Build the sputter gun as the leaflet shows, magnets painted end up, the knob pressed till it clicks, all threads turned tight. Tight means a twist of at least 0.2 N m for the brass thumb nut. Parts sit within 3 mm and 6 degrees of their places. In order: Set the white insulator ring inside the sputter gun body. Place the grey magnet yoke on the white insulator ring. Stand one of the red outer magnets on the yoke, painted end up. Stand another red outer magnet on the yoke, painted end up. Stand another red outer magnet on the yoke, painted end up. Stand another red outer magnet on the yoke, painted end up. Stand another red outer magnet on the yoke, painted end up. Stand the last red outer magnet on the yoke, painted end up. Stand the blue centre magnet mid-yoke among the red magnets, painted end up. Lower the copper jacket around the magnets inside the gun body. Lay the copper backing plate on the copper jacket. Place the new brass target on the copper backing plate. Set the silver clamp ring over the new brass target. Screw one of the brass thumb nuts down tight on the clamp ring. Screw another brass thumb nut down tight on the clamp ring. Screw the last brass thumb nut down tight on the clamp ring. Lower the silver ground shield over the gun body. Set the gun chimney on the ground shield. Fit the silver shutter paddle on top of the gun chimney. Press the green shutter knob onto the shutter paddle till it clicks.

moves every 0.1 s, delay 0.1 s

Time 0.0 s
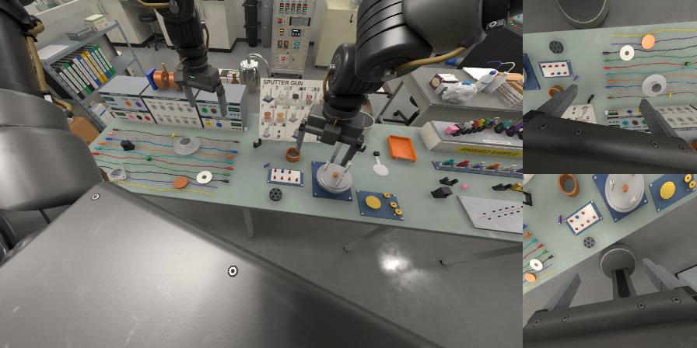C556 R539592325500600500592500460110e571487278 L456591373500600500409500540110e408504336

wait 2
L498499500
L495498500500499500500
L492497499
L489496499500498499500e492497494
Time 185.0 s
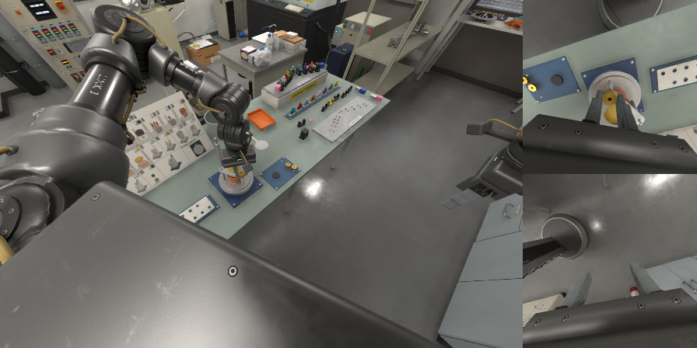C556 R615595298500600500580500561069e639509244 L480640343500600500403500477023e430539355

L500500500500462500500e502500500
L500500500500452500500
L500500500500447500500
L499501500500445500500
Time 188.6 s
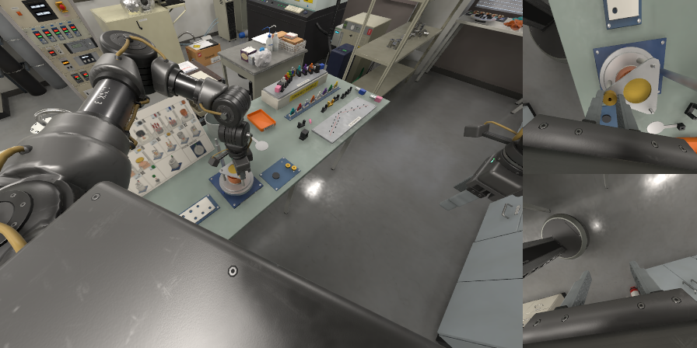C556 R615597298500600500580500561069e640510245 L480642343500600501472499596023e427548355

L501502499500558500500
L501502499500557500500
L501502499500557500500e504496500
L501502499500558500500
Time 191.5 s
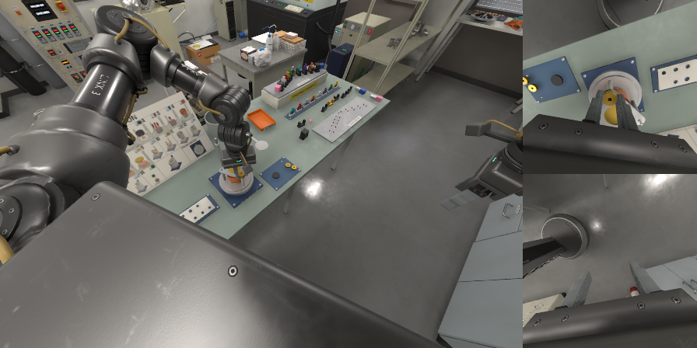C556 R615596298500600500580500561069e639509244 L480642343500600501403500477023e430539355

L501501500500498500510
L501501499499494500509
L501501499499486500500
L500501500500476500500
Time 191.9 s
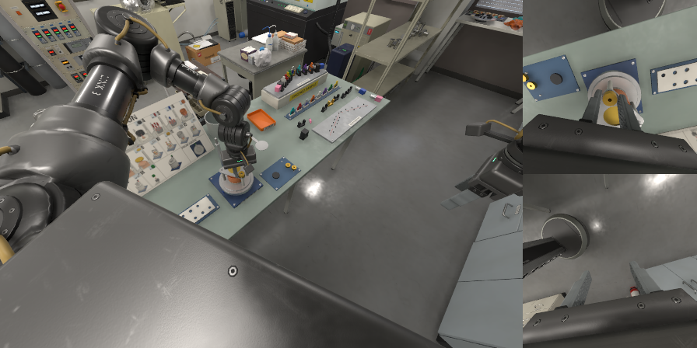C556 R615596298500600500580500561069e640509244 L480642343500600500404500474029e430539355

L500500500500463500500
L500500500500452500500
L500500500500447500500e501503500
L500500500500445500500
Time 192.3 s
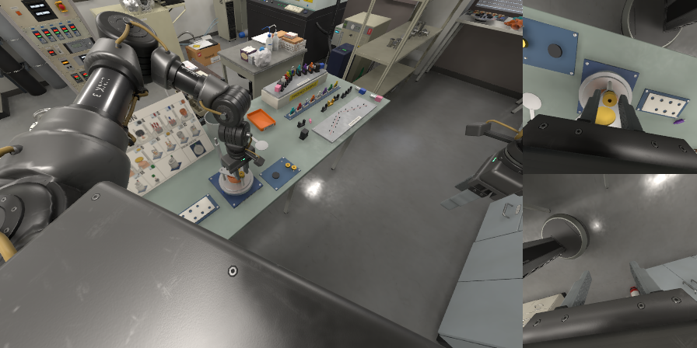C556 R615596298500600500580500561069e639509244 L480642343500600500435500424032e430541355

L500500500500445500500
L500500500500445500500e499502500
L500500500500445500500
L500500500501445500500
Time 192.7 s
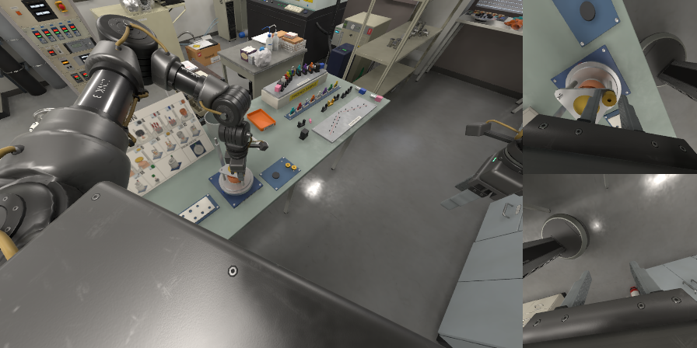C556 R615596298500600500580500561069e639509244 L480642343500600500510500400032e429542355

L500500499500445500500e499503500
L500500500500446499500
L500500500500446500500
L500500500500445500500e501502500
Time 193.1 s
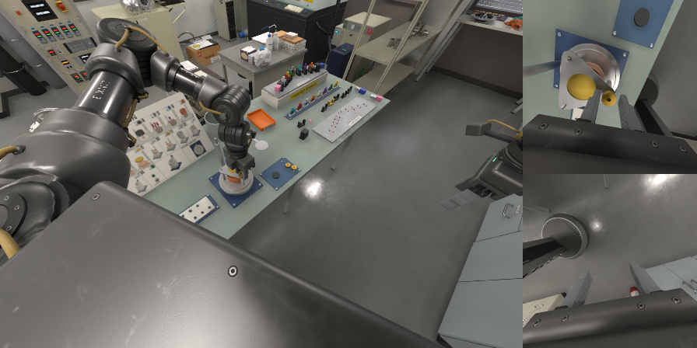C556 R615596298500600500580500561069e639509244 L480642343500600500571500430032e428543355

L500500500500445500500
L500500500500446500500
L499500500500445500500
L499500500500445500500e498502500
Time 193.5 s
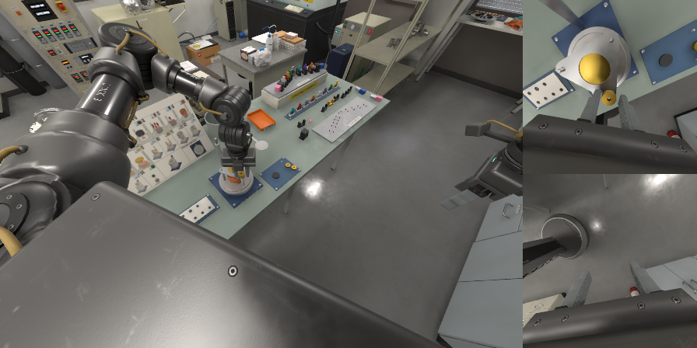C556 R615596298500600500580500561069e639509244 L480642343500600500599500512032e428545355

L500500500500445500500
L500500499500446500500
L500500499500446500500e500502500
L500500500500445500500
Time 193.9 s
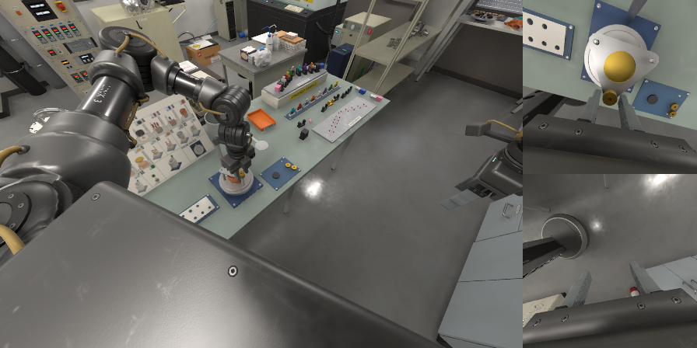C556 R615596298500600500580500561069e639509244 L480642343500600500560500580032e427547355

L501499500500445500500
L500500500500445500500
L500500500500445500500e500502500
L500500500500447500500
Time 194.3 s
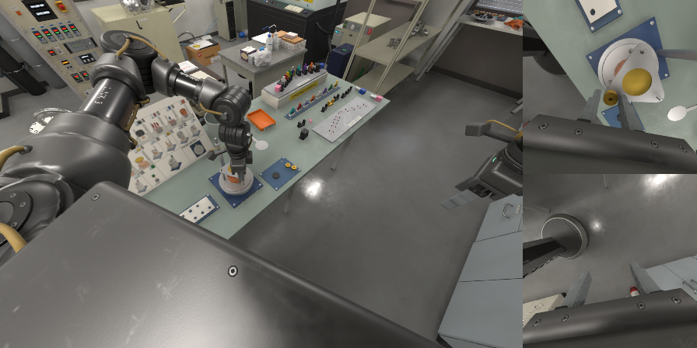C556 R615596298500600500580500561069e639509244 L480642343500600500496500600032e427548355

L500500500500457499500
L500500500500468499480
L499501499500479500500
L499502500500489500500e501498500
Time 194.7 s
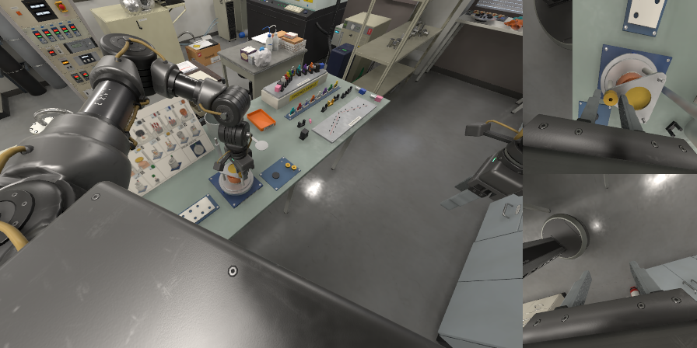C556 R615596298500600500580500561069e639509244 L480642343500600500434500575027e426549355

L500502499500496500500
L500502499500501500500
L500502499499511500500
L500502499499524500500
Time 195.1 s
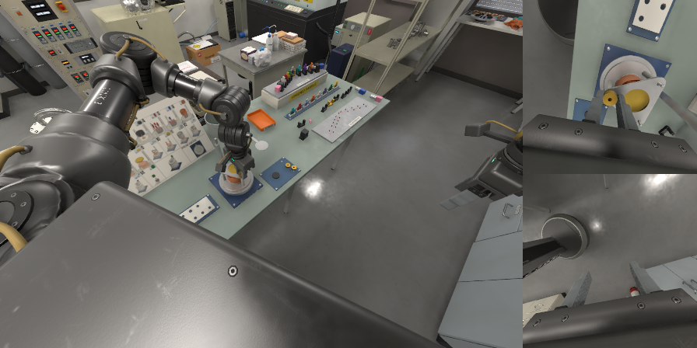C556 R615596298500600500580500561069e639509244 L480642344500600501431500572023e426548355

L500502499500539500500
L500502499500550500500
L500502499500556501500e502497501
L500502499500557501500
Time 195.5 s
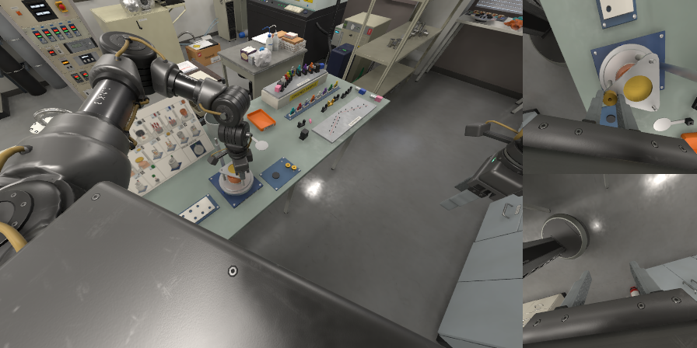C556 R615596298500600500580500561069e640509244 L480642343500600500472500596023e426548355

L500502499500557501500
L500502499500558500500e502497500
L500501500500558500500
L500501500500558500500
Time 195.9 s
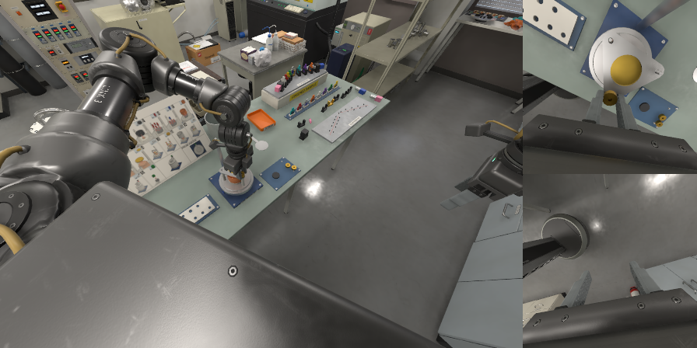C556 R615596298500600500580500561069e640509244 L480642343500600500559500581023e427547355

L500501500500557500500e501497500
L500501500500557500500
L501501500500557500500
L501501500500557500500e504496500
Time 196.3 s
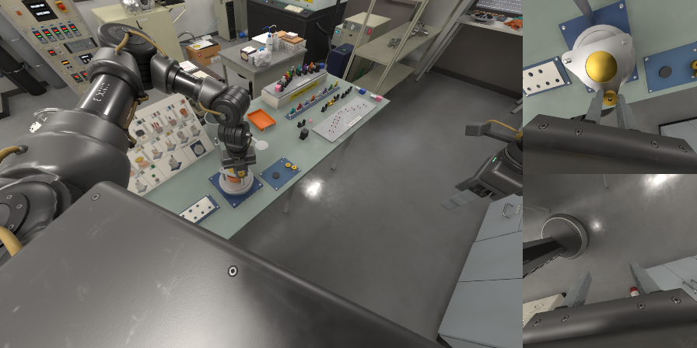C556 R615596298500600500580500561069e639509244 L480642343500600500599500512023e427545355

L501501500500557500500
L501501500500557500500
L501501500500557500500
L501501500501557500500e503497500
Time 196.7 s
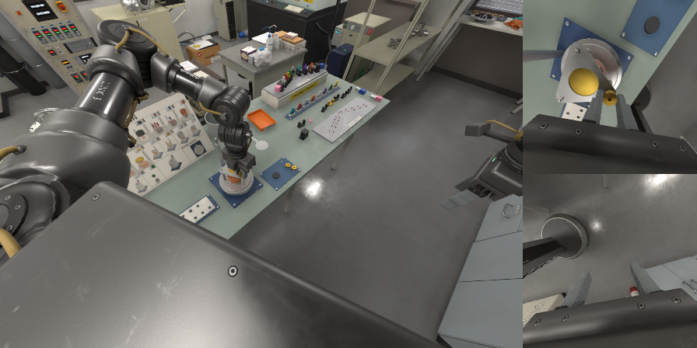C556 R615596298500600500580500561069e640509244 L480642343500600500577500436023e428544355

L501501500501556500500
L501501500500556500500
L502501500500556500500e504496500
L502501499500556500500
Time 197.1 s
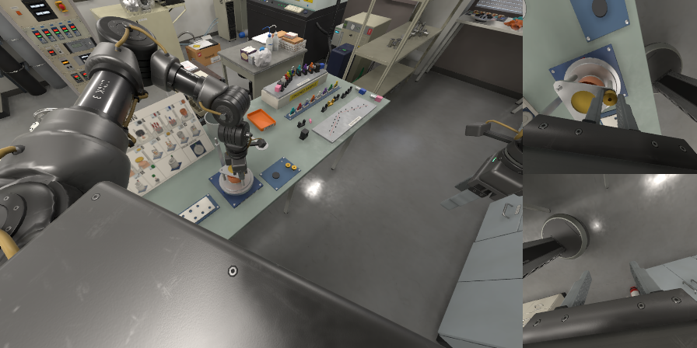C556 R615596298500600500580500561069e640509244 L480642343500600500507500400023e429543355

L502501499500557500500
L502501499500557500500
L502501499500557500500e504495500
L501501499500554500500
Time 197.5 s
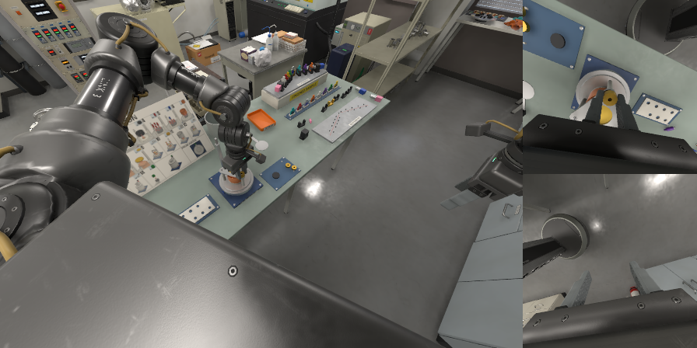C556 R615596298500600500580500561069e640509244 L480642343500600500432500427023e430542355

L501501499500545500500
L501501499500534500500
L501501499500519500500
hold
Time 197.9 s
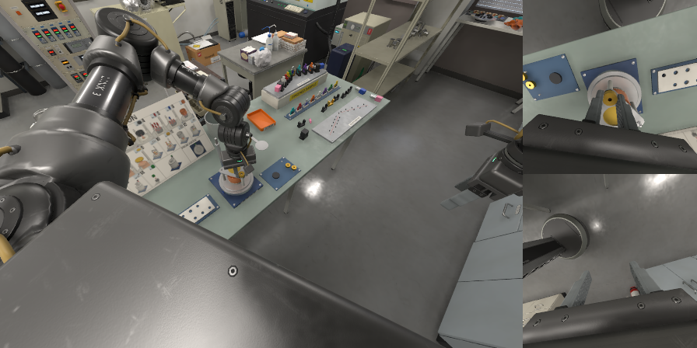C556 R615596298500600500580500561069e640509244 L480642343500600501403500476023e430540355

hold
L500500500
hold
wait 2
L501500499500497500510
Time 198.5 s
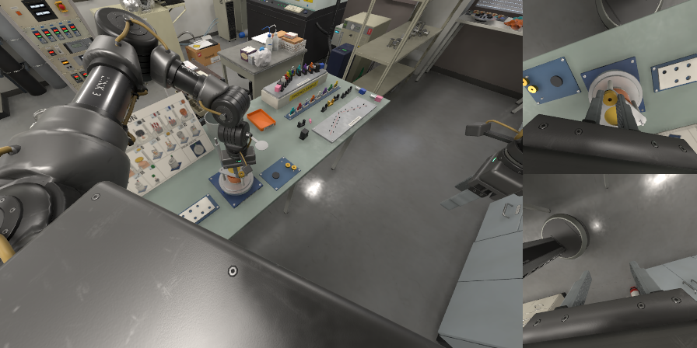C556 R615596298500600500580500561069e639509244 L480642344500600501402500479023e430540355

L501501499500493500509
L501501499500485500500
L501500499500476500500
L500499500500463500500
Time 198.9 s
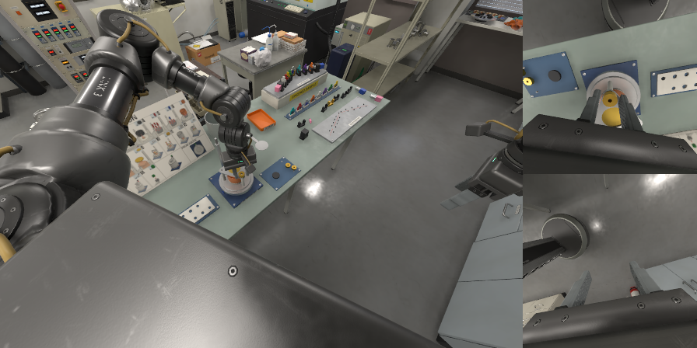C556 R615596298500600500580500561069e640509244 L480643343500600501407500464032e430541355

L500500500500451500500
L499501500500446500500e500503500
L500500500500445499500
L500499500500445499500
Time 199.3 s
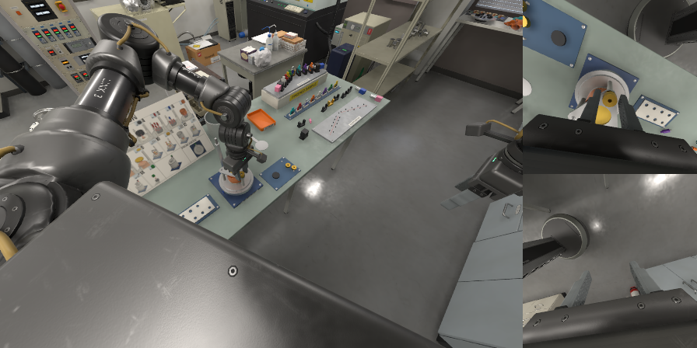C556 R615596298500600500580500561069e640509244 L480642343500600500452500412032e430542355

L500500499500446500500e500503500
L500500499500446500500
L500500500500445500500
L500500500500445500500e500503500
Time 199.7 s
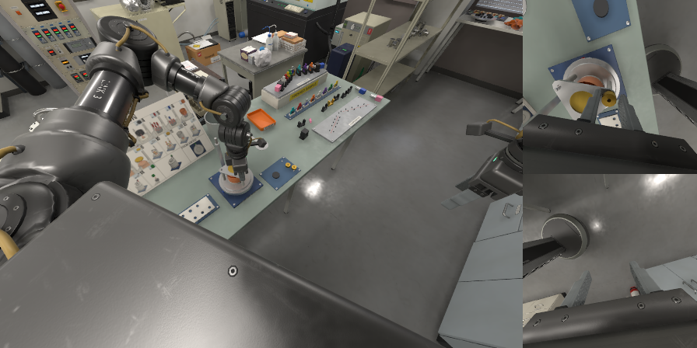C556 R615596298500600500580500561069e639509244 L480642343500600500529500404032e429543355

L500500500500445500500
L500500500500445500500
L500500500500445500500e499503500
L500500500500445500500
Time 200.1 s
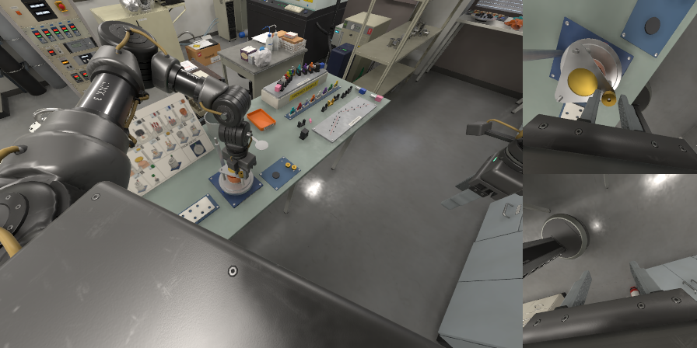C556 R615596298500600500580500561069e639509244 L480642343500600500589500454032e428544355

L500500500500445500500
L499500500500445500500e498502500
L500500500500446500500
L500500500500445500500
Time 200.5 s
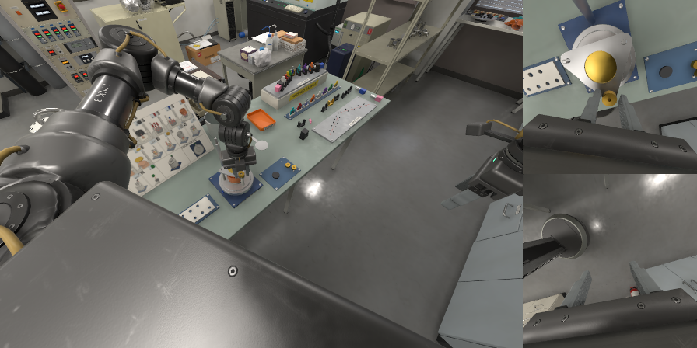C556 R615596298500600500580500561069e639509244 L480642343500600500595500532032e428546355

L500500499500446500500e499503500
L500500499500445500500
L500500500500445500500
L500500500500446500500e499502500
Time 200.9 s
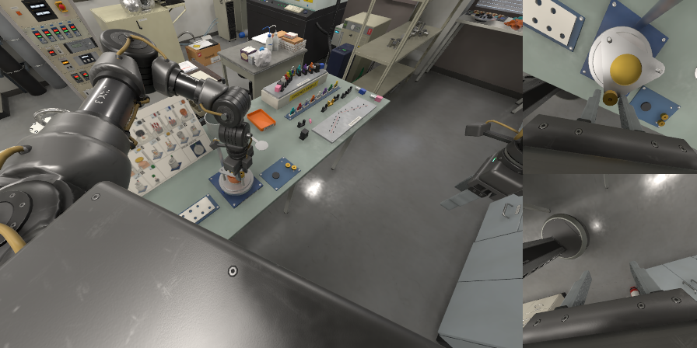C556 R615596298500600500580500561069e639509244 L480643343500600500543500590032e427548355

L500500500500446500500
L500500500500445500500
L500500500500447500500e499502500
L500500500500456500500
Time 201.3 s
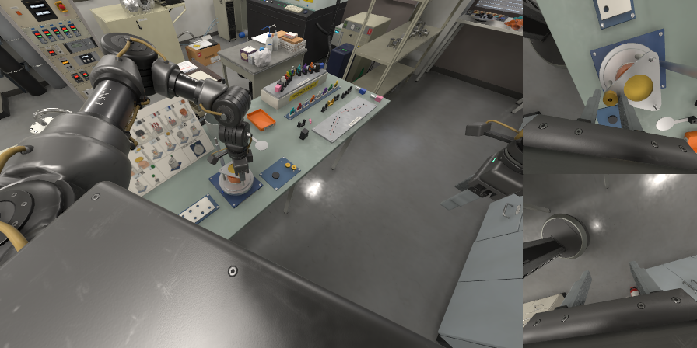C556 R615596298500600500580500561069e639509244 L480642343500600500466500594032e427549355

L500500500500468500480
L500500499500480500500
L500500499500488500500
hold
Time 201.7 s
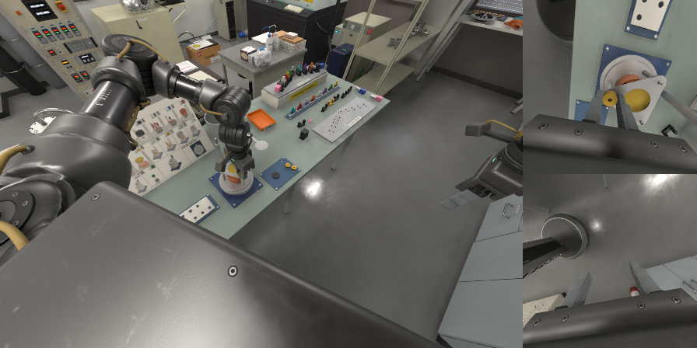C556 R615596298500600500580500561069e640509244 L480643343500600500431500572024e427550355

L500500499500501500500
L500500499500512500500
L500500499500524500500
L500500499500539500500e502496500
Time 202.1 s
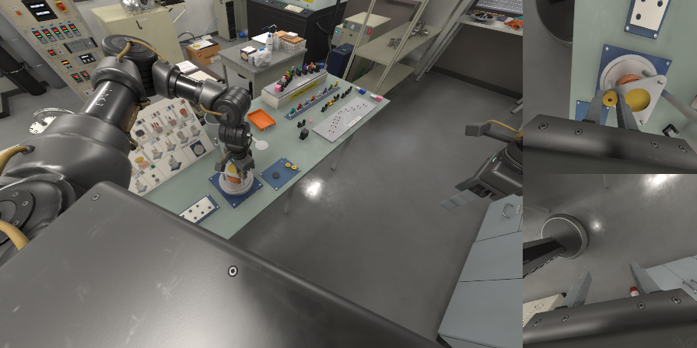C556 R615596298500600500580500561069e639509244 L480643343500600500433500574023e426550355

L500500499500550500500
L500500499500555500500
L500500499500556500500e501497500
L500500499500556500500
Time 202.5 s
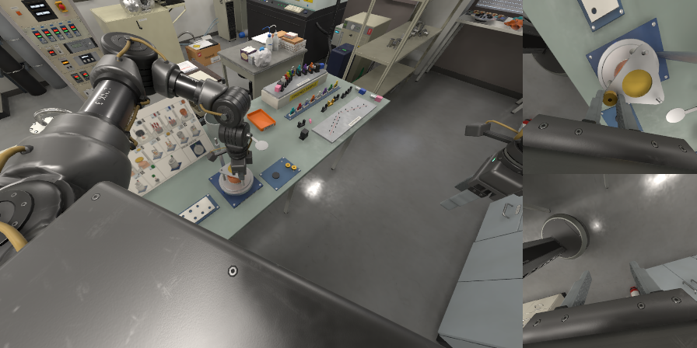C556 R615596298500600500580500561069e639509244 L480643343500600500503500600023e427549355

L500499499500557500500
L500499500500557500500e501494500
L500499500500556500500
L500499500500555501500
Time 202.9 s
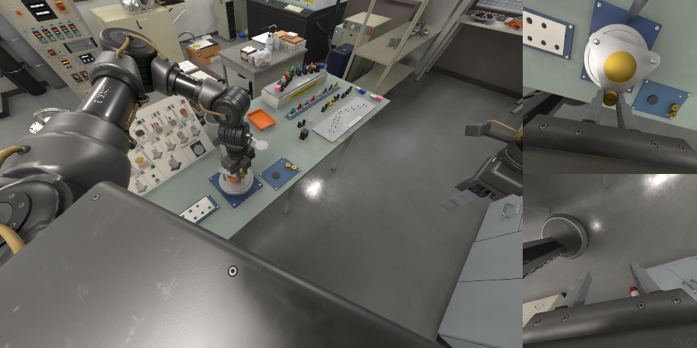C556 R615596298500600500580500561069e640509244 L480643343500600500568500573023e427547355

L500499500501555501500
L500499500500556500500e502494500
L501499500500557500500
L501499500500556500500
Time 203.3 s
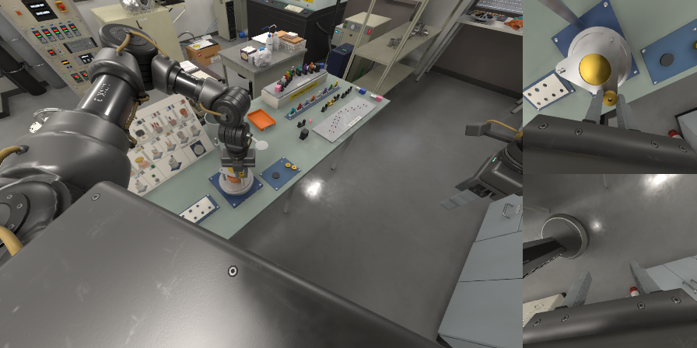C556 R615596298500600500580500561069e640509244 L480643343500600500600500491023e428546355

L501499500500556500500
L501499500500556500500e502495500
L501499500500556500500
L502499500500556500500
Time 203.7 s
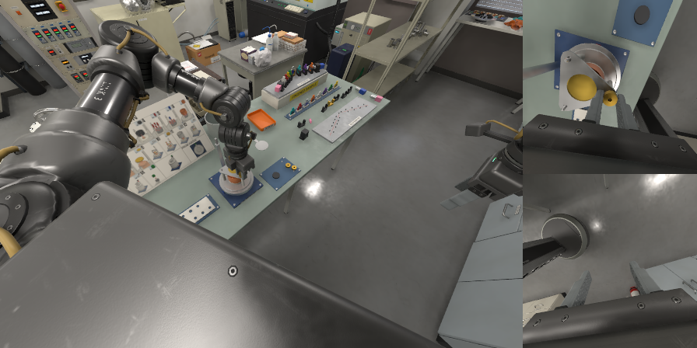C556 R615596298500600500580500561069e640509244 L480643343500600500562500422023e429544355

L502499500500556500500
L502499500500556500500e503495500
L502499499500557499500
L502499499500556500500
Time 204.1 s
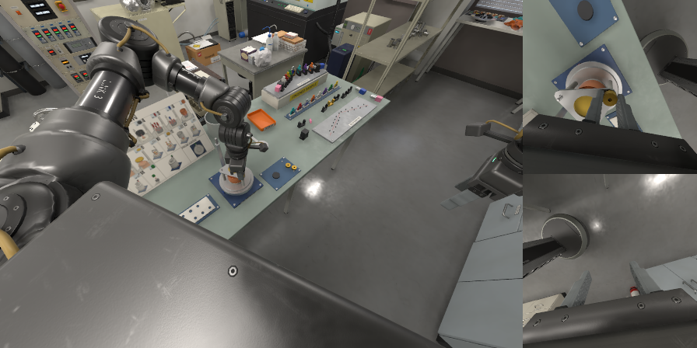C556 R615596298500600500580500561069e640509244 L480643343499600500486500401023e430543355

L502499499500556500500e503496500
L502499499500556500500
L502499499500555500500
L502499499499545500500e501496500
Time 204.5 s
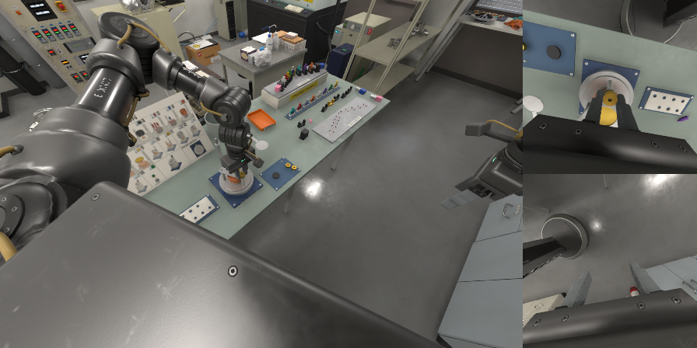C556 R615596298500600500580500561069e640509244 L480643343500600501418500442023e430541355

L501499498499532500500
L501499498500518500500
hold
hold
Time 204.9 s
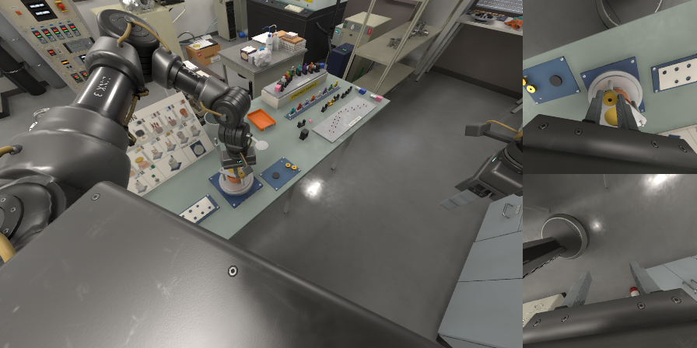C556 R615596298500600500580500561069e640509244 L480643343500600501402500479023e430541355

hold
L500499499500500500500
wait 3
L500500499500500500500
hold
hold
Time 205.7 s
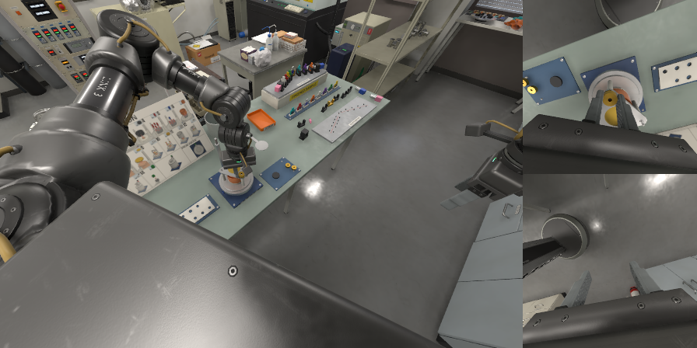C556 R615596298500600500580500561069e640509244 L480643343500600501402500480023e430541355

hold
L500499499500497500510
L501499498499492500508
L501499498499484500500
L501499499500475500500
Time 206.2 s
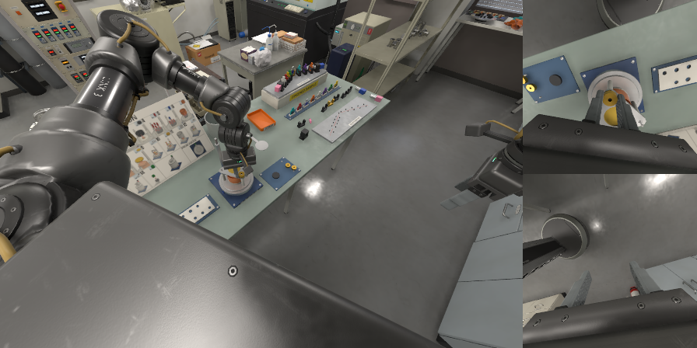C556 R615596298500600500580500561069e640509244 L480643343500600500403500475029e430541355

L500500500500462500500
L499500501500451500500e498501500
L499500501500446500500
L500500500501445500500
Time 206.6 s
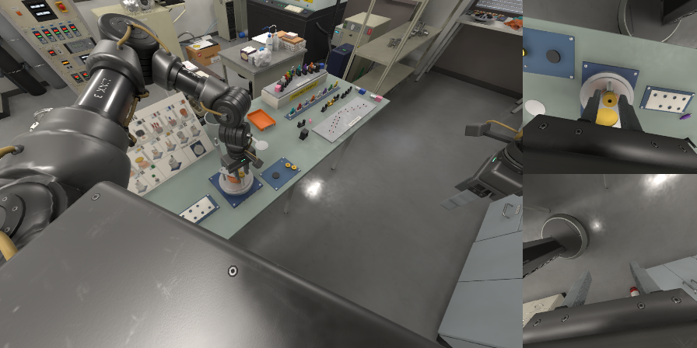C556 R615596298500600500580500561069e639509244 L480643343500600500428500430031e430542355

L500500499501445500500
L500500499500446499500e497501500
L500500500500446499500
L500500500500445500500
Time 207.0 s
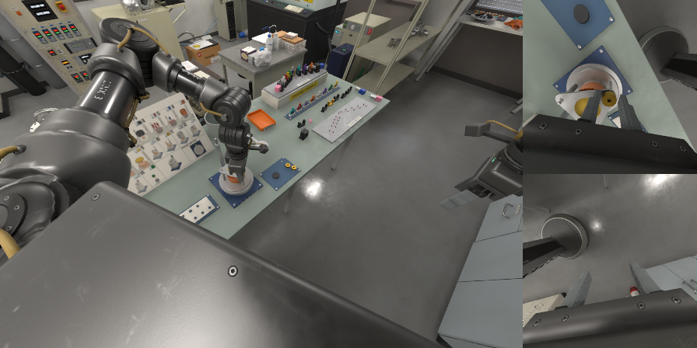C556 R615596298500600500580500561069e639509244 L480643343500600500499500400031e429543355

L500500500500445500500
L500500500500445500500
L500500500500445500500e499502500
L500499500500446500500
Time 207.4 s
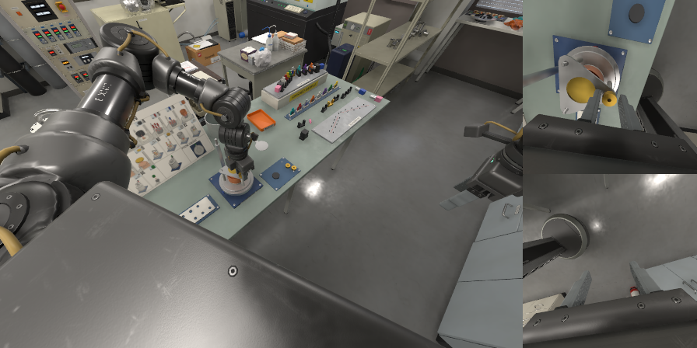C556 R615597298500600500580500561069e640510244 L480643343500600500564500423031e428546355

L500499500500445500500
L500500500500445500500
L500500500500445500500e500503500
L499500500500445500500
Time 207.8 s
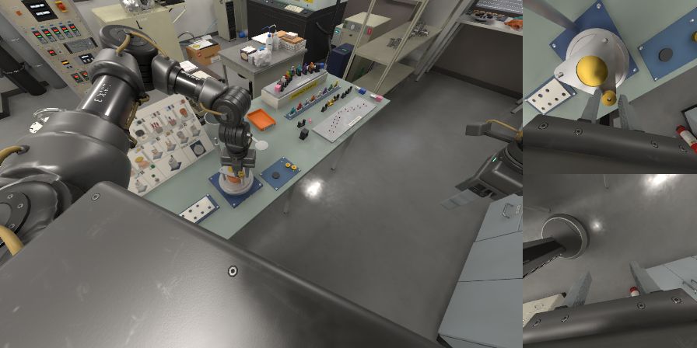C556 R615596298500600500580500561069e639509244 L480642343500600500600500502031e428546355

L500500499500445500500e500502500
L500500499500445500500
L500500500500445499500
L500500500500445499500e497500500
